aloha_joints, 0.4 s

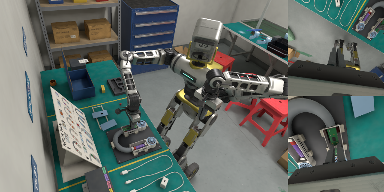R joints 96 22 -109 91 -85 72 -98, 458 -68 45, 1 1 -100, -25 -97 -1, 9. L joints -11 131 39 112 136 -93 42, 328 259 332, 0 0 -100, 0 -100 0, 4. Torso joints 360. Base. Camera 980 554 983, -53 -55 -65, -76 64 8
[-0.197, 2.280, 0.685, 1.954, 2.366, -1.628, 0.730, 0.04, 1.675, 0.386, -1.907, 1.592, -1.479, 1.265, -1.707, 0.08, 0.360, 0.000, 0.000, 0.000]

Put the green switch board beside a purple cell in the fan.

[-0.197, 2.280, 0.685, 1.954, 2.366, -1.628, 0.730, 0.06, 1.673, 0.385, -1.908, 1.591, -1.480, 1.264, -1.707, 0.22, 0.360, 0.000, 0.000, 0.000]
